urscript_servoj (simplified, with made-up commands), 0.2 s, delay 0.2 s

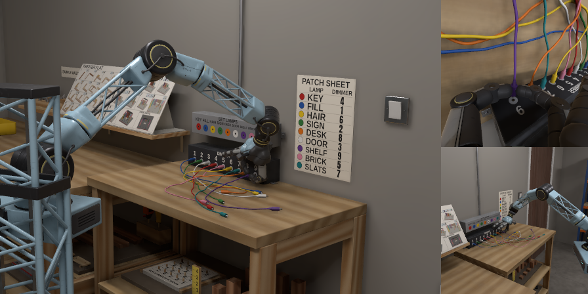R joints 20 51 -25 76 59 65 -128, 828 -353 32, 38 38 -84, 37 77 52, 4, tips 0 -16 157, 30 127 155, 0 12 160, -30 126 155. Torso joints 410. Base. Camera -1297 -1089 573, 91 37 -19, 38 -93 1
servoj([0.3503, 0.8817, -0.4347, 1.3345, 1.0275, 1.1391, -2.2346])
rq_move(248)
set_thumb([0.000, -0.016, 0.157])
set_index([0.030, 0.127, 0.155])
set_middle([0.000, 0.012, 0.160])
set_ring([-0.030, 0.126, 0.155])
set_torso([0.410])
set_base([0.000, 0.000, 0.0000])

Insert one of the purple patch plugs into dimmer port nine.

servoj([0.3593, 0.9089, -0.4300, 1.2786, 1.0245, 1.1513, -2.2096])
rq_move(255)
set_thumb([0.000, 0.006, 0.142])
set_middle([0.000, -0.023, 0.132])
